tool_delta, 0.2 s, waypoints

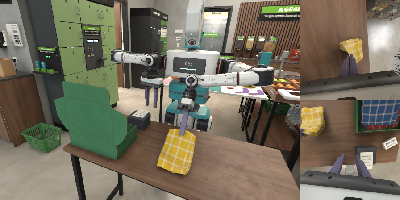R 15 376 882, 0 100 0, -81 0 58, 45. L 170 439 686, -18 89 -42, -36 -46 -81, 3. Base. Camera 558, 1 36 93, 100 -2 0

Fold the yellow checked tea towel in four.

R500500500 L500480504496500500498 B500500500
